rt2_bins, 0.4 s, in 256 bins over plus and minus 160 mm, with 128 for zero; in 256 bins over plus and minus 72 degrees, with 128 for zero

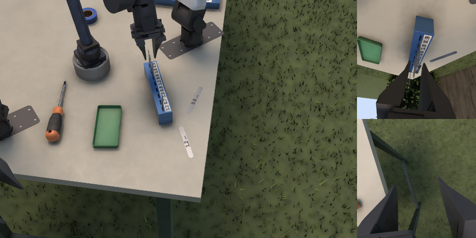R 346 -349 115, 36 35 -87, 65 -76 -4, 75. L 133 113 102, 44 -14 -88, 33 94 2, 22. Camera 898 -306 970, -50 34 -80, 55 83 0

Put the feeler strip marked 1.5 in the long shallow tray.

0 128 128 128 128 128 128 0 143 124 128 120 107 129 180
